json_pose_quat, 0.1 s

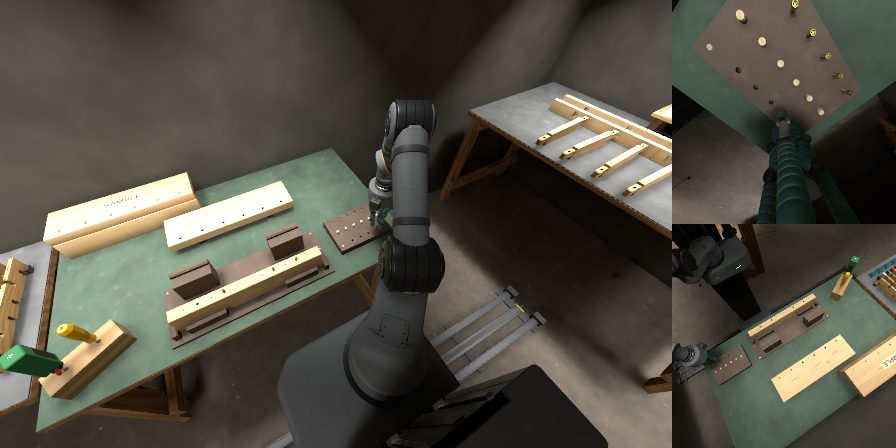R 488 -312 73, -1 0 -100, 100 1 -1, 20. Base. Camera 6 132 865, 55 -30 -78, -48 -88 0
{"arm": {"position": [0.488, -0.312, 0.073], "rotation": [0.003, -0.705, -0.709, 0.001], "gripper": 0.020}, "base": [0.000, 0.000, 0.000]}

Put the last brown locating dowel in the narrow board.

{"arm": {"position": [0.489, -0.313, 0.071]}}
